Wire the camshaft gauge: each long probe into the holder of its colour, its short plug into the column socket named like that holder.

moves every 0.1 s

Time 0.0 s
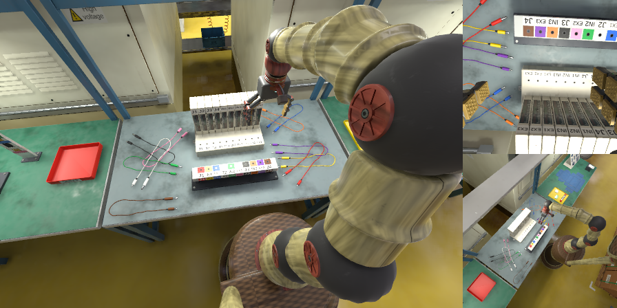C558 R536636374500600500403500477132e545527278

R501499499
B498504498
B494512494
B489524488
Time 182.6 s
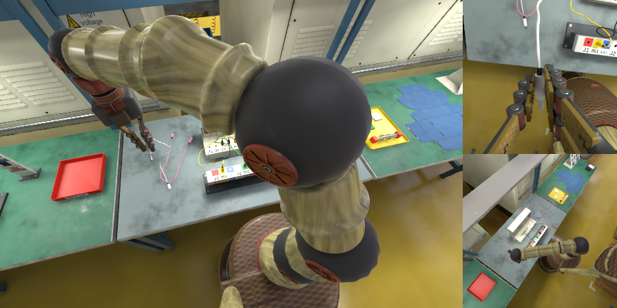C558 R438615330508600495591495541012e519530277

R500438490501500502500
R501444492502500502500
R501449493502499502500
R501456495502499502500
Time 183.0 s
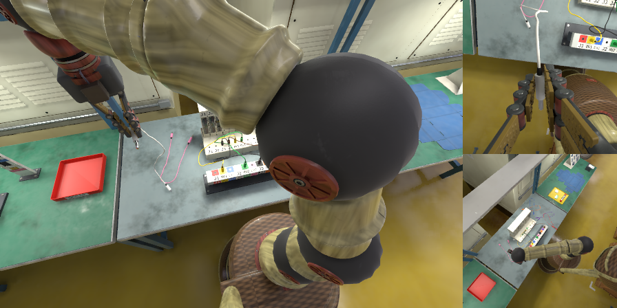C558 R438593327505600497591497541012e523527273

R501460497502500502500
R501463499503500502500
R501463499503500503500
R501463499504500503500
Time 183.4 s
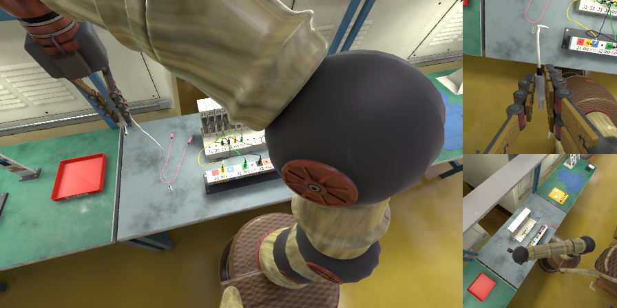C558 R438578327501600501591498541012e525526272

R502463498504500503500
R502465498504500503500
R502469499504500503500
R501476500503501502500
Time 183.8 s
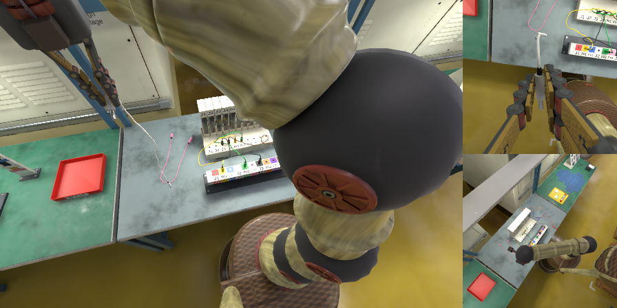C558 R438565327497600507591500541012e526525271

R502484500502501501500
R501491499
hold
hold
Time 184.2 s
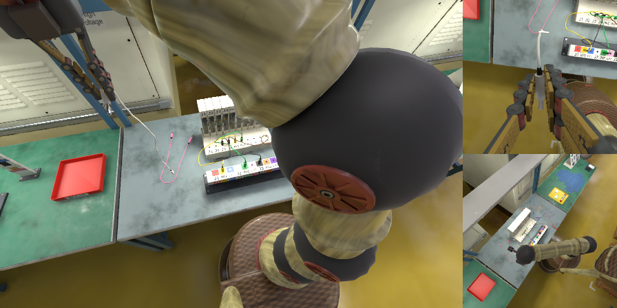C558 R438563327497600508592499540012e526525271

hold
hold
hold
R503499499
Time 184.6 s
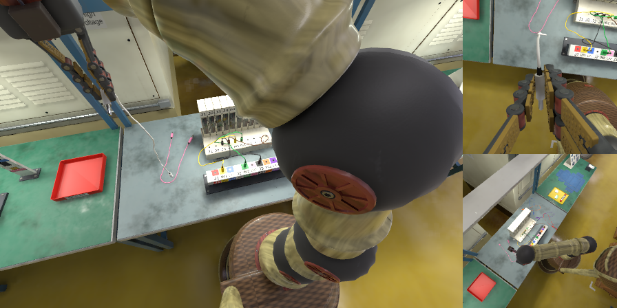C558 R438563327497600508592500540012e526525271

hold
hold
hold
hold
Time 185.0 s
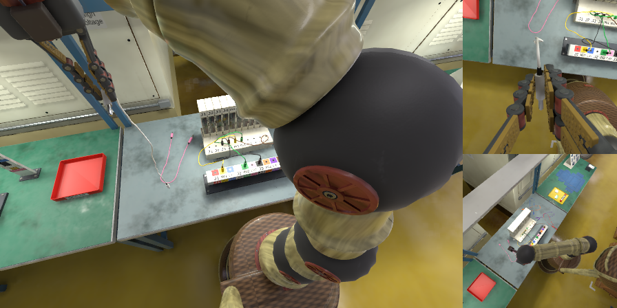C558 R438563327497600508592500540012e526525271

hold
hold
hold
hold
